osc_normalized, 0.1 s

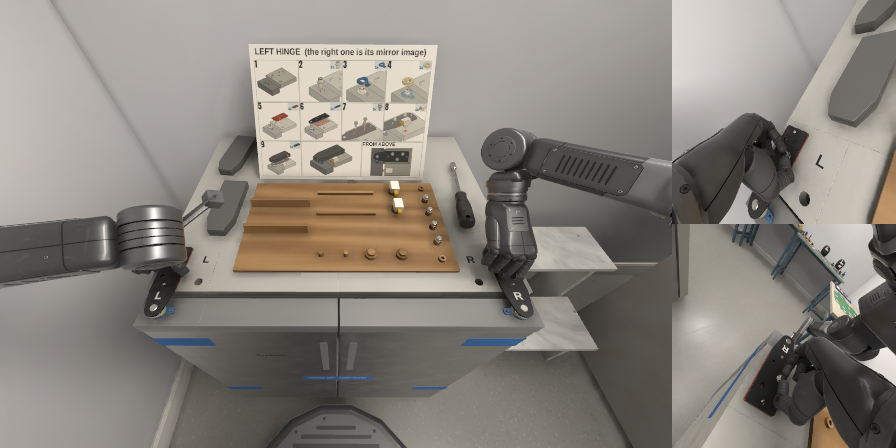R 410 -313 7, -5 0 -100, -100 -5 5, 0, tips 17 35 105, 19 55 108, 7 43 72, -10 40 64, -21 40 58. L 411 314 7, 3 4 -100, -55 -84 -5, 0, tips 17 -35 106, 19 -55 108, 7 -44 70, -10 -40 62, -21 -39 56. Base. Head 0 43. Camera 130 0 464, 65 0 -76, 0 -100 0

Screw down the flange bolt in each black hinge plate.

[0.003, -0.002, 0.000, 0.008, -0.004, -0.351, 0.99, 0.000, 0.000, 0.000, 0.005, -0.006, -0.006, 0.000, 0.000, -0.006, 0.000, 0.000, -0.006, 0.000, 0.000, 0.000, 0.002, 0.001, 0.001, 0.004, 0.001, -0.329, 1.00, 0.002, -0.007, 0.000, 0.001, 0.007, 0.003, 0.000, 0.000, -0.010, 0.000, 0.000, -0.006, 0.000, 0.000, 0.000, 0.000, 0.000, 0.000, 0.000, 0.000]
